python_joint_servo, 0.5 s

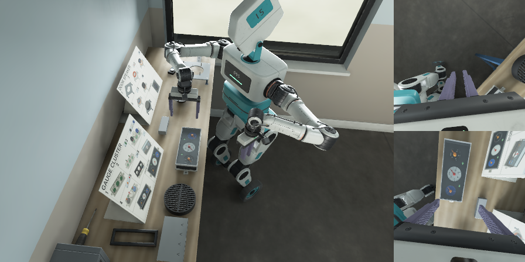R joints 99 17 -81 89 -82 102 24, 449 -34 181, 1 0 -100, 77 -64 1, 123. L joints 115 78 -99 127 103 -99 -35, 335 330 152, 0 0 -100, 100 10 0, 23. Torso joints 351. Base. Camera 1000 841 1225, -39 -53 -75, -83 56 3
right.servo_j([1.727, 0.291, -1.410, 1.560, -1.430, 1.773, 0.424])
right.gripper.move(0.123)
left.servo_j([2.012, 1.365, -1.732, 2.211, 1.803, -1.733, -0.614])
left.gripper.move(0.023)
torso.move(0.351)
base.move(0.000, 0.000, 0.000)

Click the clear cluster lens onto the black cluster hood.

finish()
